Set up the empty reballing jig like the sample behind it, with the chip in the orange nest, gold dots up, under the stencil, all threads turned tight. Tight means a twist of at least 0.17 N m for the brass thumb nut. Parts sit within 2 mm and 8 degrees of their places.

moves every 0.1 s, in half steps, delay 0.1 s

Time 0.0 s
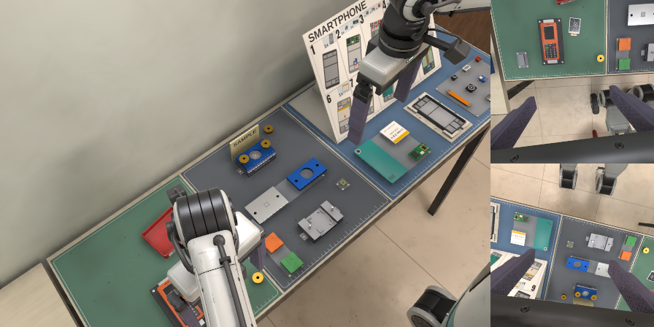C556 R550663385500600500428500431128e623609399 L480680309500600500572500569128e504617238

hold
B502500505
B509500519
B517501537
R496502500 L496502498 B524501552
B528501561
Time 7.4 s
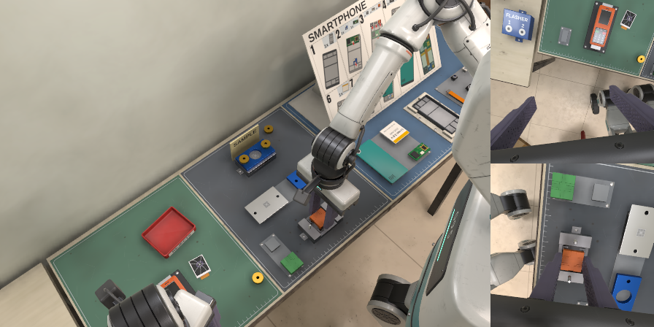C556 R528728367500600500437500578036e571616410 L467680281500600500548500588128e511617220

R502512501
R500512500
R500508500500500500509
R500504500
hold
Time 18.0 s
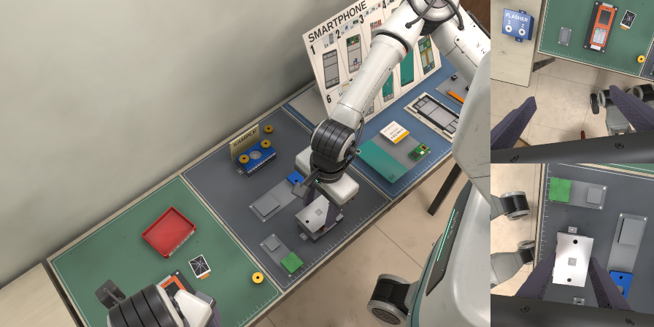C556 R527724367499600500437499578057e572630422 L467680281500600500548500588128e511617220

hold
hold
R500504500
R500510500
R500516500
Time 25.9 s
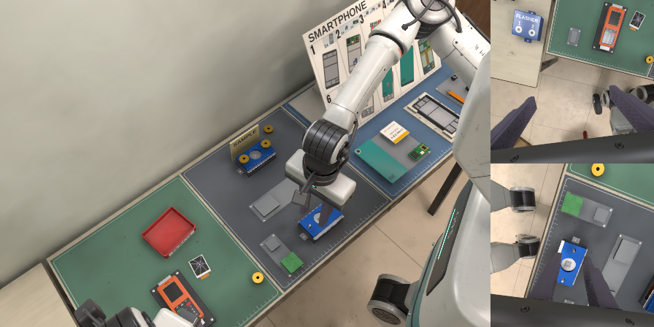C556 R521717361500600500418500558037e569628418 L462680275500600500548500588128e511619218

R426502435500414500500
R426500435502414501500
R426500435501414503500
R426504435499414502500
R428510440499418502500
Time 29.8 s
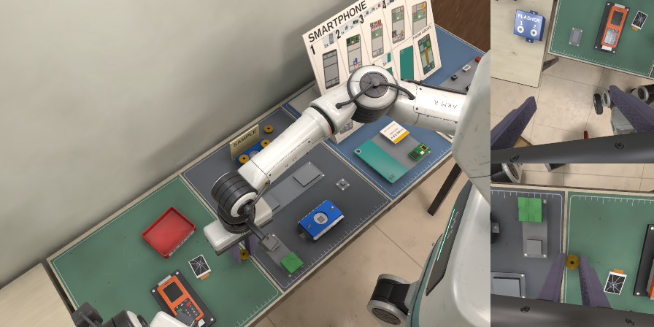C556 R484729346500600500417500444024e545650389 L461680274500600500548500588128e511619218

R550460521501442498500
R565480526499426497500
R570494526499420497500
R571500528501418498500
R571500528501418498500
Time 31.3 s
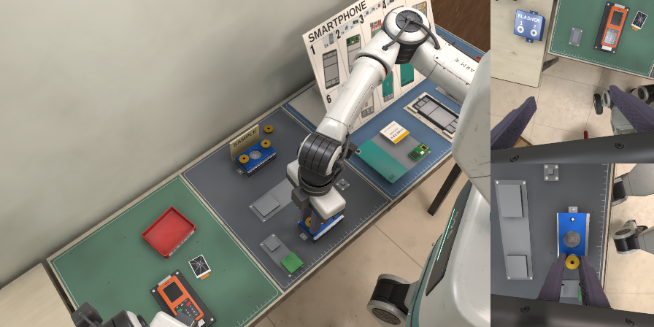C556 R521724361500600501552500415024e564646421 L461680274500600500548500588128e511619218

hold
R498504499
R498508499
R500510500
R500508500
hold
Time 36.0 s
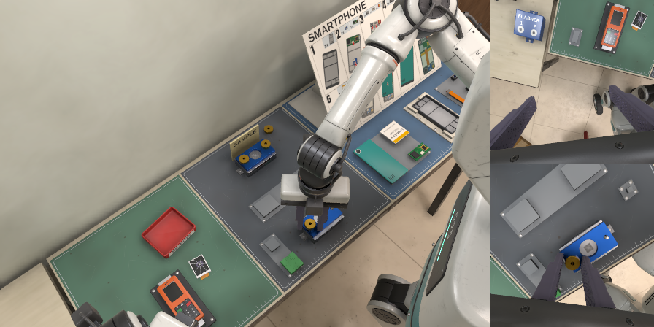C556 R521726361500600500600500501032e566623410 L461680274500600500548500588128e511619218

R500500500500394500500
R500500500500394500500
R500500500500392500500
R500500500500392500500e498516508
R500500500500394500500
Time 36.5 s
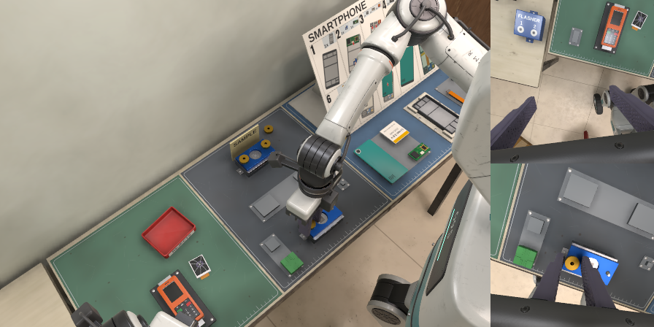C556 R521726361500600500553500585032e565630415 L461680274500600500548500588128e511619218

R498500499500394500500
R500502500500392500500
R500500500499392502500
R502500501500394500500
R500500500500394500500e498512504
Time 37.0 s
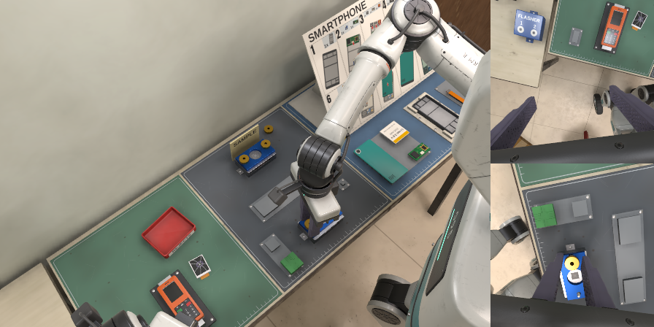C556 R521726361500600500448500585032e565637418 L461680274500600500548500588128e511619218

R500500500500392500500
R498500499500392500500
R500502500500394500500
R500500500500394500500
R500500500500392500500e499508502
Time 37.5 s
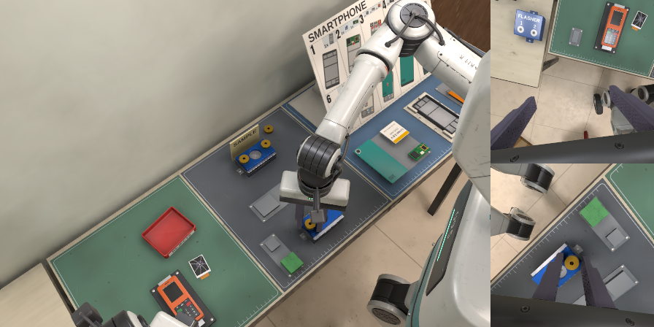C556 R521726361500600500401500511032e565640420 L461680274500600500548500588128e511619218

R500500500500392500500
R500500500500394500500
R500500500500394500500
R500500500500392500500
R500500500502392501500e499508502
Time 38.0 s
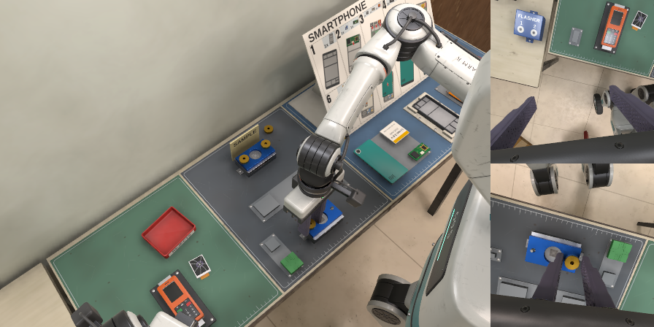C556 R521726361500600499446500416032e565645421 L461680274500600500548500588128e511619218

R500500500502394501500
R500500500500394500500
R500500500500392500500
R500500500500400500468e498504499
R500500500500436500500
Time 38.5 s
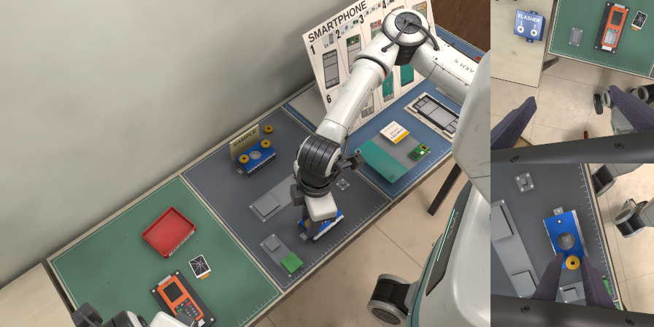C556 R521726361500600500533500405032e565647422 L461680274500600500548500588128e511619218

R500500500502482501500
R500502500500540500500
R499500502500586500500
R500500500500606500500
R500500500500610500500e500486496
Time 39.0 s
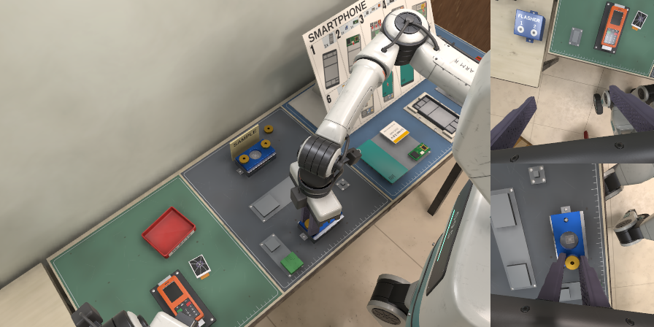C556 R521726361500600500529500404024e565647421 L461680274500600500548500588128e511619218

R500500500500610500500
R500500500500610500500
R500500500500610500500
R500500500500610500500e500484496
R500500500500610500500
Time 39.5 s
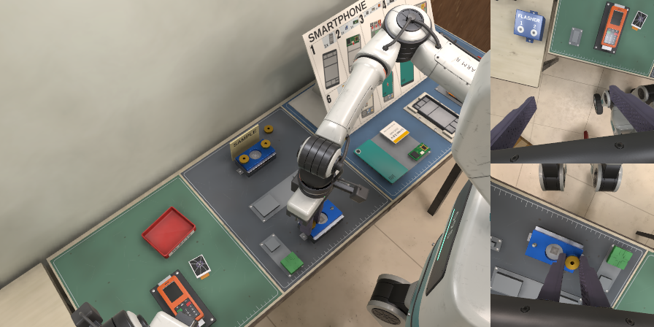C556 R521726361500600500426500433024e565643420 L461680274500600500548500588128e511619218

R500500500500610500500
R498500499499610502500e502484496
R498500499499610502500
R498500499500610500500
R498500499499610502500e503482495
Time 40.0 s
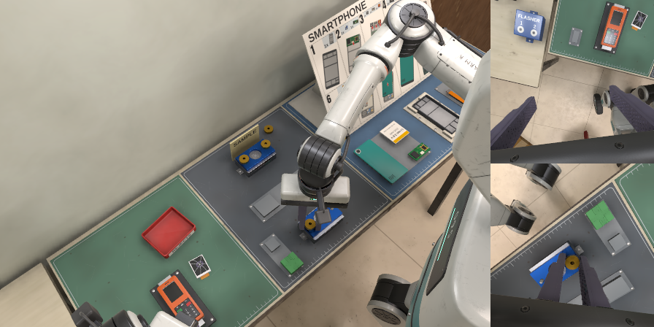C556 R521726361500600500402500520024e565640419 L461680274500600500548500588128e511619218

R498500499499612502500
R498500499500610500500
R498500499500610500500
R498500499499610502500e501476489
R497502501499610502500
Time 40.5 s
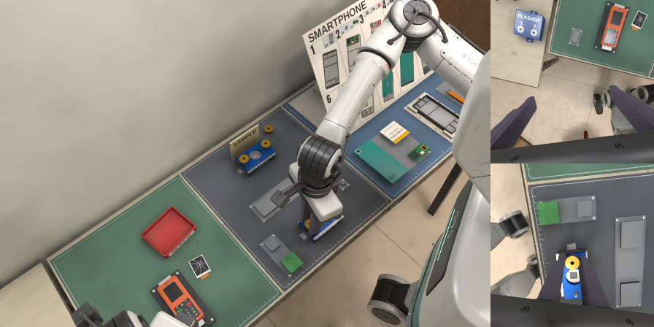C556 R521726361500600500467500595024e565636418 L461680274500600500548500588128e511619218

R497502501500610500500
R497502501500610500500
R497502501500610500500
R497502501502610501500e500472480
R497502501502610501500
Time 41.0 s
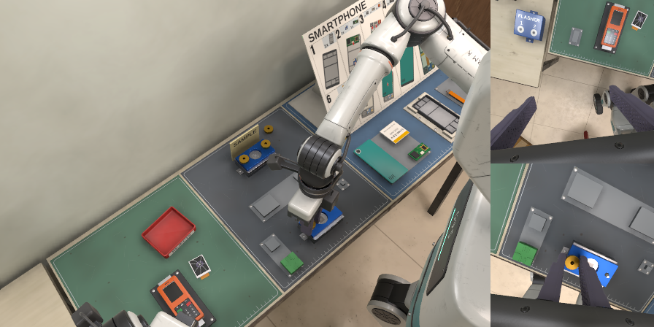C556 R521726361500600500565500576024e565630415 L461680274500600500548500588128e511619218

R497502501500610500500
R499502502500612500500
R499502502500612500500
R499502502500602500510
R499502502500564500508
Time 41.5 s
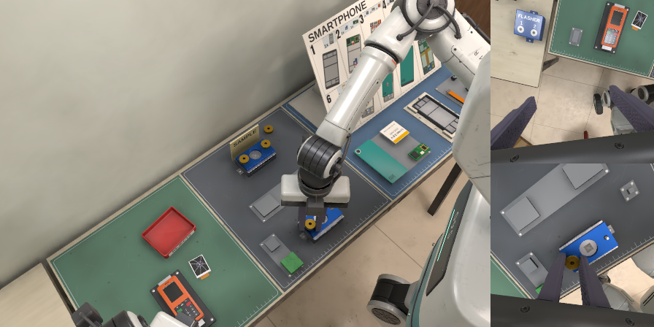C556 R521726361500600500599500483024e566623410 L461680274500600500548500588128e511619218

hold
hold
R500500500
hold
hold
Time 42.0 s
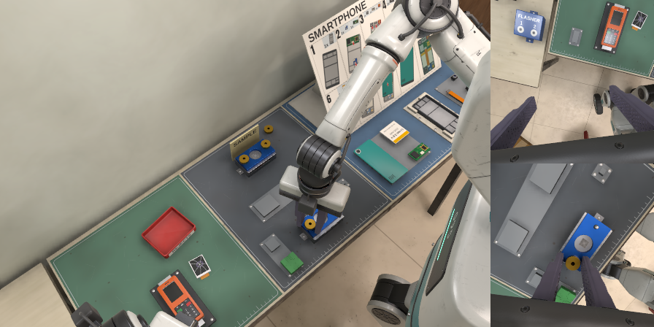C556 R521727361500600500590500456032e566621408 L461680274500600500548500588128e511619218

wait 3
R500500500500456500500
R500500500500410500500
R500500500500392500500e499522517
R500500500502390501500
R500500500502390501500
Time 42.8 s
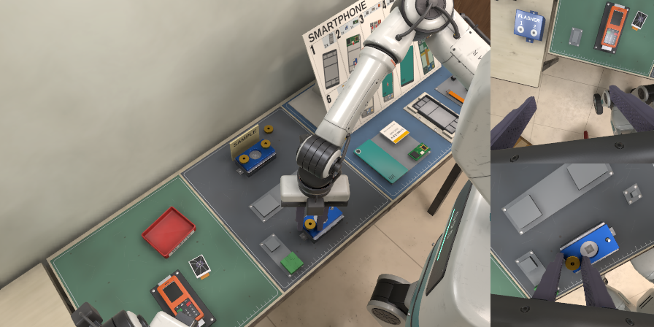C556 R521727361500600500600500508032e565625411 L461680274500600500548500588128e511619218

R500500500500390500500
R500500500500390500500
R500500500500390500500
R500500500500392500500
R500500500500392500500e500516509
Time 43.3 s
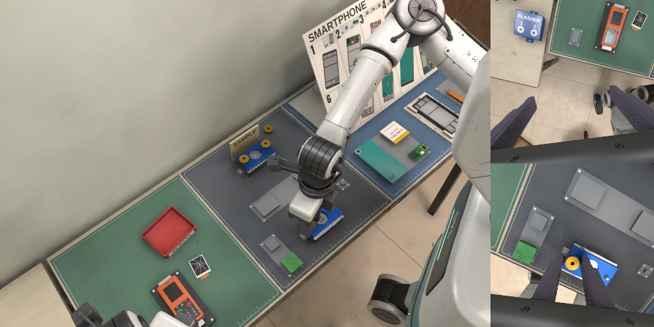C556 R521726361500600500534500594032e565633416 L461680274500600500548500588128e511619218

R500500500500390500500
R501500498500390500500
R500500500500390500500
R500500500500390500500
R500500500500390500500e498512504
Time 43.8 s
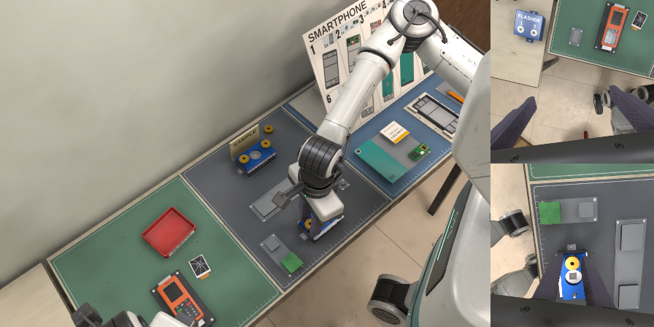C556 R521726361500600500445500584032e565637418 L461680274500600500548500588128e511619218

R500500500500390500500
R500500500500392500500
R500500500500392500500
R500500500500390500500
R500500500502390501500e499508502
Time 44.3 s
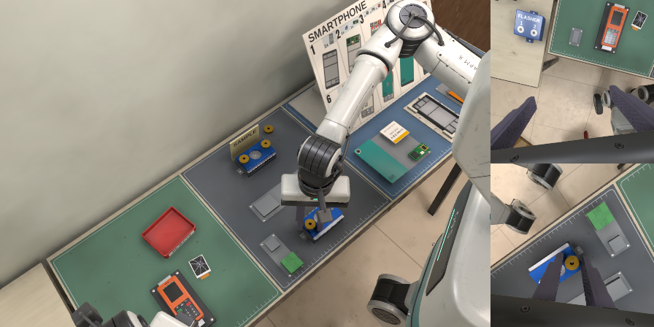C556 R521726361500600499400500497032e565641420 L461680274500600500548500588128e511619218

R500500500500390500500
R500500500501390498500
R499500502500390500500
R500500500500390500500e499508502
R500500500502392501500
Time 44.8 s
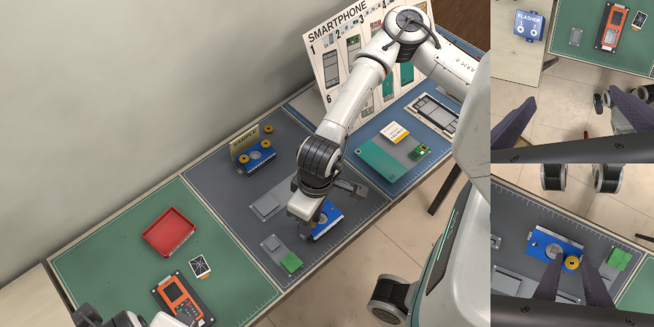C556 R521726361500600499452500412032e565645421 L461680274500600500548500588128e511619218

R500500500502392501500
R500500500500390500500
R500500500500396500468
R500500500500434500500
R500500500500482500500e499494497
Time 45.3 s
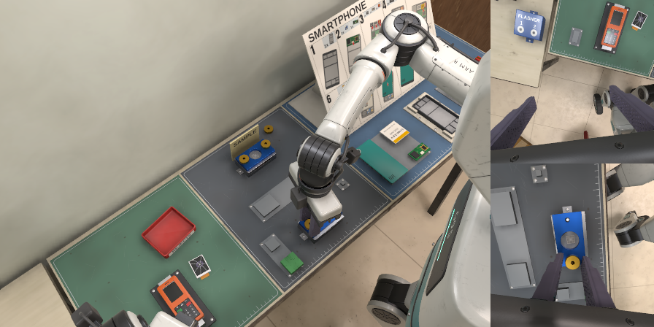C556 R521726361500600500549500413032e565648422 L461680274500600500548500588128e511619218

R500500500500540500500
R500500500500586500500
R500500500500606500500
R500500500500610500500e500486496
R500500500500610500500
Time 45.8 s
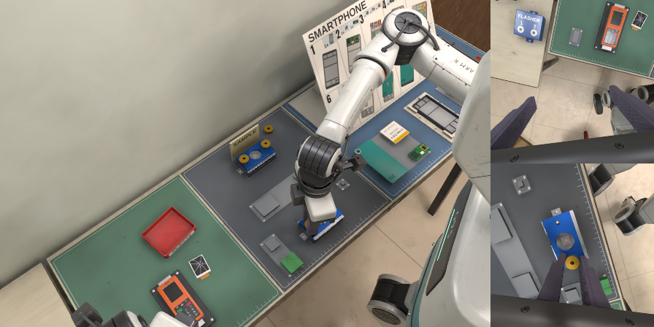C556 R521726361500600500498500400024e565646421 L461680274500600500548500588128e511619218

R500500500500610500500
R500500500500610500500
R500500500500610500500e500484496
R500500500500610500500
R500500500500610500500
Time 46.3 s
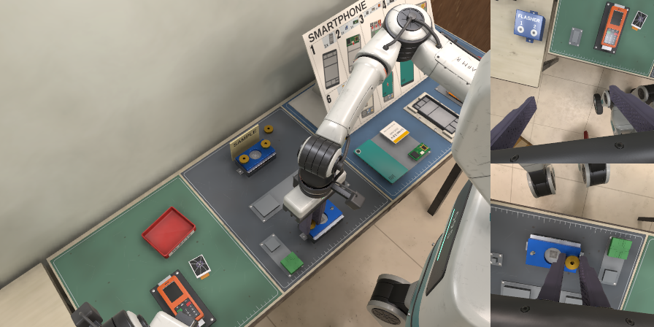C556 R521726361500600500419500442024e565643421 L461680274500600500548500588128e511619218

R498500499500612500500
R498500499500612500500e501480494
R498500499500610500500
R498500499500610500500
R498500499499610502500
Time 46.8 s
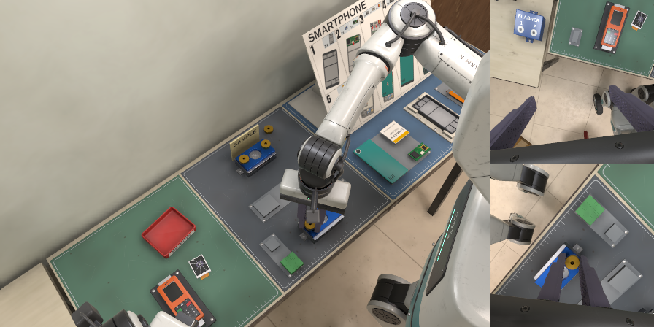C556 R521726361500600500409500540024e565639419 L461680274500600500548500588128e511619218

R498500499499610502500e501484494
R498500499500610500500
R498500499500610500500e502478492
R498500499499610502500
R497500501499610502500
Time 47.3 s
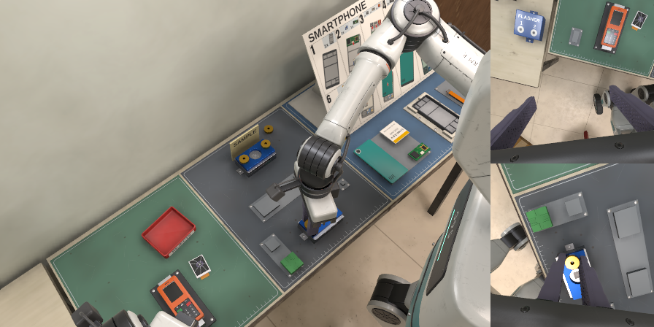C556 R521726361500600500488500599024e565635417 L461680274500600500548500588128e511619218

R497500501499610502500
R497500501500610500500e500474485
R497500501500610500500
R497500501500610500500
R497500501502610501500
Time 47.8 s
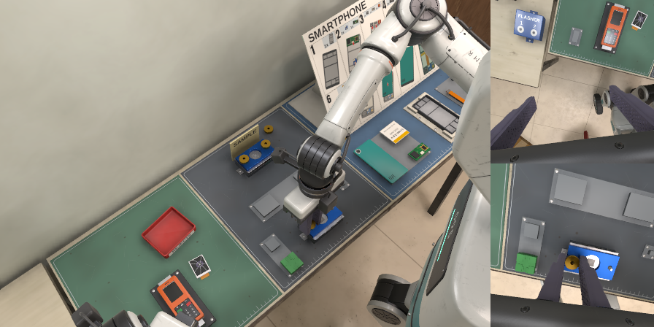C556 R521726361500600500579500561024e565629414 L461680274500600500548500588128e511619218

R497500501502610501500
R499500502500610500500
R499500502500604500510
R499500502500566500508
hold
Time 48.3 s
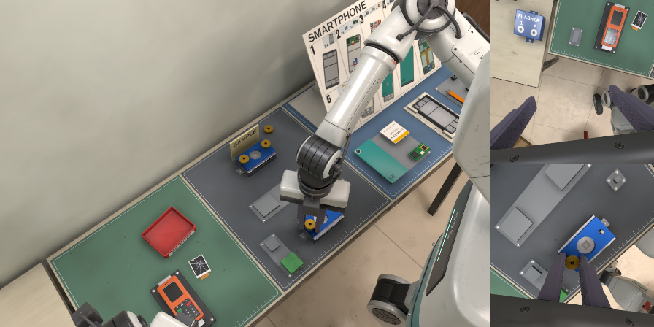C556 R521726361500600500594500465024e565622409 L461680274500600500548500588128e511619218

hold
hold
hold
hold
hold
R501500498500454500500
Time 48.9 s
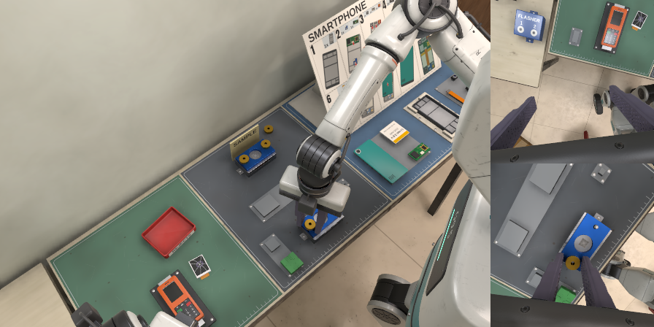C556 R521726362500600500590500456032e566622409 L461680274500600500548500588128e511619218

R501500498502408501500
R499502502502392501500
R499500502500392500500e500522515
R500500500500390500500
R500500500500390500500
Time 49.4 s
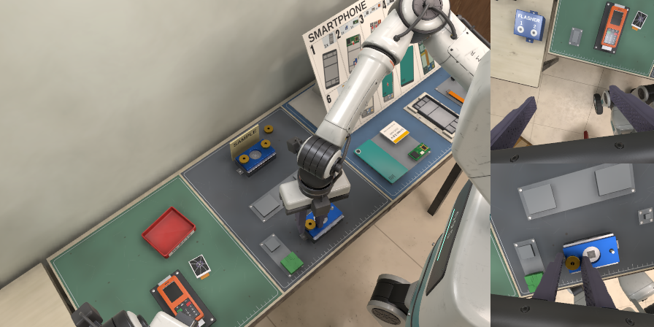C556 R521726361500600500593500538032e565627413 L461680274500600500548500588128e511619218

R500500500500390500500
R500500500500390500500
R500500500500390500500
R500500500500390500500e498516508
R500500500500390500500
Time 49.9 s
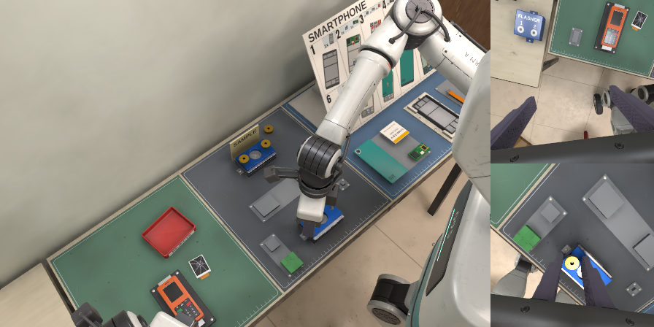C556 R521726361500600500515500599032e565633417 L461680274500600500548500588128e511619218

R500500500500390500500
R500500500500390500500
R500500500500392500500
R500500500500390500500e500512504
R500500500500390500500
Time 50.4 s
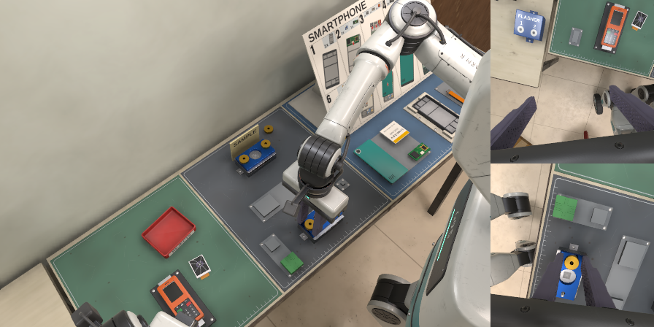C556 R521726361500600500423500563032e565638419 L461680274500600500548500588128e511619218

R500500500500390500500
R500500500500390500500
R500500500500390500500
R500500500500390500500e499508502
R500500500500390500500
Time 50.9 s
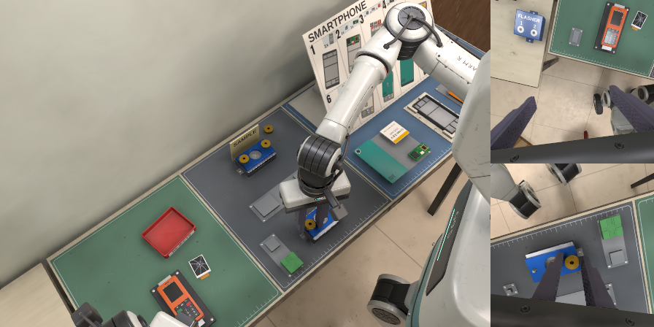C556 R521726361500600499406500466032e565643421 L461680274500600500548500588128e511619218

R500500500502390501500
R500500500502392501500
R500500500501392498500
R500500500501390498500e496508498
R500500500500390500500
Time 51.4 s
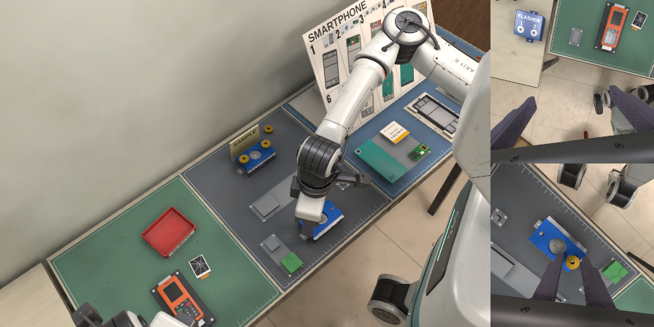C556 R521726361500600500481500402032e564646421 L461680274500600500548500588128e511619218

R500500500500390500500
R500500500500396500468
R500500500500434500500
R500500500500482500500
R499500502500540500500e501490498
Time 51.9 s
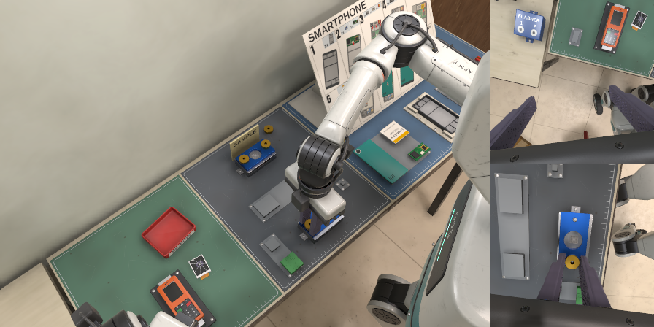C556 R521726361500600500557500418024e564649422 L461680274500600500548500588128e511619218

R500500500500586500500
R500500500502606501500
R500500500500610500500
R500500500500610500500e500484496
R500500500500610500500
